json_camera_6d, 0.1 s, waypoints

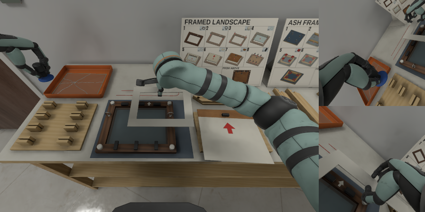R 1 -63 540, -10 59 80, 4 -80 60, 13, tips 14 21 91, 14 56 92, 6 38 54. L -319 -92 367, 0 63 78, -30 74 -60, 5, tips 13 -30 104, 18 -49 106, 3 -46 104. Base. Head 0 41. Camera 1330, 0 -63 -77
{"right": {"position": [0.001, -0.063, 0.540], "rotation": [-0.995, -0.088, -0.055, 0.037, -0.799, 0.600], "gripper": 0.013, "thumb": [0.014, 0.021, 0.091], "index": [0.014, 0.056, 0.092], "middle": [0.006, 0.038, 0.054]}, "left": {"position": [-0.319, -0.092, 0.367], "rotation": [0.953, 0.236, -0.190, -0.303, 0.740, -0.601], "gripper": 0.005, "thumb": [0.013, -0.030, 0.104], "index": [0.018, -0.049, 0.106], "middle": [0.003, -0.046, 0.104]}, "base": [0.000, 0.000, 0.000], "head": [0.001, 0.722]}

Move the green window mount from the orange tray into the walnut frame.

{"right": {"position": [-0.052, -0.052, 0.541], "rotation": [-0.991, -0.088, -0.101, 0.012, -0.812, 0.584], "gripper": 0.000, "thumb": [0.014, 0.023, 0.089], "index": [0.014, 0.052, 0.090], "middle": [0.006, 0.038, 0.054]}, "left": {"position": [-0.318, -0.092, 0.368], "rotation": [0.953, 0.235, -0.192, -0.304, 0.744, -0.595], "gripper": 0.001, "thumb": [0.016, -0.041, 0.100], "index": [0.017, -0.037, 0.101], "middle": [0.003, -0.045, 0.104]}, "base": [0.000, -0.001, -0.001], "head": [0.007, 0.724]}
